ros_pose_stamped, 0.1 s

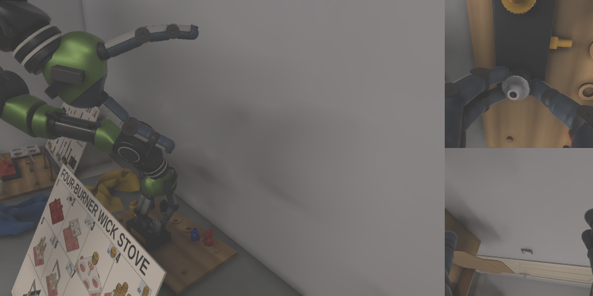R 651 -273 471, 97 -8 -24, 24 -2 97, 126, tips 0 -75 146, 12 74 147, -12 74 147. L 602 39 63, -15 -7 -99, 86 48 -16, 19, tips 0 18 145, 12 -18 146, -12 -18 146. Base. Camera 632 -699 562, 17 91 -37, 98 -19 0
right_pose: {position: {x: 0.6509, y: -0.2726, z: 0.4706}, orientation: {x: 0.579, y: 0.533, z: 0.416, w: 0.456}}
right_gripper: {position: 0.1261}
right_thumb: {thumb_x: 0.0000, thumb_y: -0.0749, thumb_z: 0.1456}
right_index: {index_x: 0.0115, index_y: 0.0737, index_z: 0.1467}
right_middle: {middle_x: -0.0115, middle_y: 0.0737, middle_z: 0.1467}
left_pose: {position: {x: 0.6017, y: 0.0395, z: 0.0629}, orientation: {x: -0.505, y: -0.859, z: 0.069, w: 0.045}}
left_gripper: {position: 0.0194}
left_thumb: {thumb_x: 0.0000, thumb_y: 0.0183, thumb_z: 0.1448}
left_index: {index_x: 0.0115, index_y: -0.0180, index_z: 0.1460}
left_middle: {middle_x: -0.0115, middle_y: -0.0185, middle_z: 0.1460}
base: {forward: 0.0000, left: 0.0000, turn_left: 0.000}

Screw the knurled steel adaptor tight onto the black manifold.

right_pose: {position: {x: 0.6509, y: -0.2726, z: 0.4705}, orientation: {x: 0.579, y: 0.533, z: 0.416, w: 0.456}}
right_thumb: {thumb_x: 0.0000, thumb_y: -0.0748, thumb_z: 0.1456}
right_index: {index_x: 0.0115, index_y: 0.0736, index_z: 0.1468}
right_middle: {middle_x: -0.0115, middle_y: 0.0736, middle_z: 0.1468}
left_pose: {position: {x: 0.6018, y: 0.0397, z: 0.0632}, orientation: {x: -0.501, y: -0.861, z: 0.070, w: 0.042}}
left_gripper: {position: 0.0049}
left_thumb: {thumb_x: 0.0000, thumb_y: 0.0124, thumb_z: 0.1428}
left_index: {index_x: 0.0115, index_y: -0.0117, index_z: 0.1440}
left_middle: {middle_x: -0.0115, middle_y: -0.0109, middle_z: 0.1438}
base: {forward: 0.0002, left: 0.0001, turn_left: 0.000}
